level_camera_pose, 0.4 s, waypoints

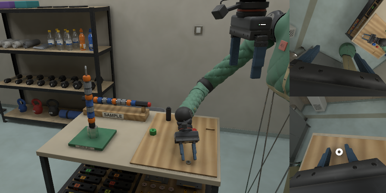R 190 683 932, 4 70 -71, -100 0 -6, 44. L 245 160 589, 0 100 0, -7 0 100, 110. Base. Camera 1503, -1 37 93, 100 2 0
R548671483504570429400500494044 L561540397500600500493500600110 B500500500

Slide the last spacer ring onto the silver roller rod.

R548675483
